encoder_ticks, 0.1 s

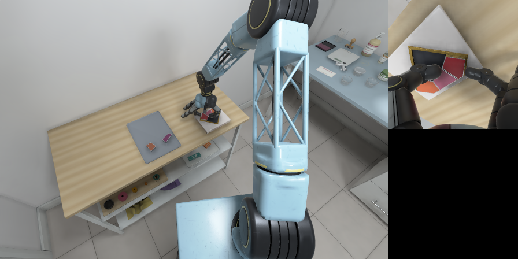R joints 11 48 19 105 -27 32 -48, 706 44 38, -1 0 -100, 28 96 0, 41, tips 0 -33 158, 30 124 158, 0 31 160, -30 124 157. Torso joints 540. Camera 13 194 881, 58 -7 -81, -13 -99 0
2168,2589,2263,3245,1745,2414,1499,41,0,-33,158,30,124,158,0,31,160,-30,124,157,540

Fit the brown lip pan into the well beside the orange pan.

2169,2583,2266,3248,1747,2417,1499,42,0,-33,158,30,124,158,0,30,160,-30,124,157,540
